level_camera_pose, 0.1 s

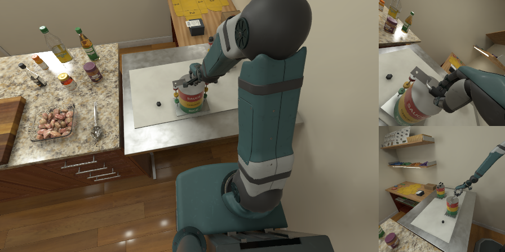R 24 644 579, -4 99 11, -22 -12 97, 12, tips 14 34 123, 23 61 125, 7 62 125. Base. Head -4 62. Camera 934, 0 88 47, 100 0 0
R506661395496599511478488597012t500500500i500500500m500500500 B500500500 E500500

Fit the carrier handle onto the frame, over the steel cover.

R505659397500600495478504597000t502526489i499488496m498487494
